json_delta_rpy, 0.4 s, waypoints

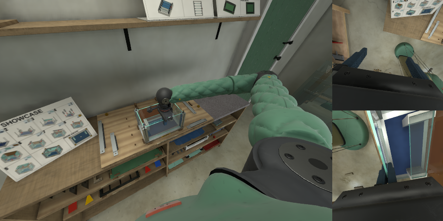R 543 -237 993, 0 0 -100, 100 0 0, 4. L 496 602 1434, 0 0 -100, 0 -100 0, 110. Base. Head -27 43. Camera 133 -35 1537, 64 -33 -69, -45 -89 0

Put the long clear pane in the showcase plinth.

{"right": {"position": {"x": 0.0, "y": -0.8, "z": 0.1}, "rotation": {"roll": 0.4, "pitch": -0.2, "yaw": 0.0}, "grip": 0.20}, "left": {"position": {"x": -0.1, "y": -0.1, "z": 0.0}}, "head": {"pan": 0.1, "tilt": 0.0}}
